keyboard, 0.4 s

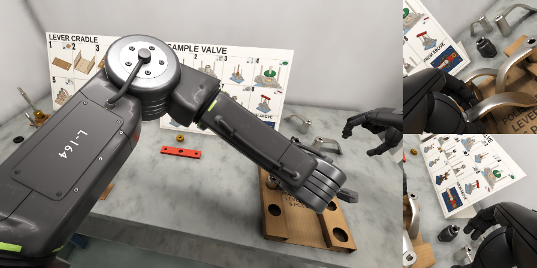R 361 305 293, -7 99 12, -47 -14 87, 44, tips 13 11 104, 20 67 105, 5 68 105, -9 34 55, -18 32 50. L 202 415 262, 5 100 8, -14 8 -99, 19, tips 12 -22 105, 20 -53 106, 6 -55 106, -9 -36 48, -18 -35 44. Base. Camera 1348, 0 69 72, 100 0 0

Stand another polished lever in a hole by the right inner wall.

R> x1 L> a23 r43 w10 q1 z25 thumb 0 11 0 index 0 -13 0 middle 0 -12 0 ring 0 0 5 little 0 1 2
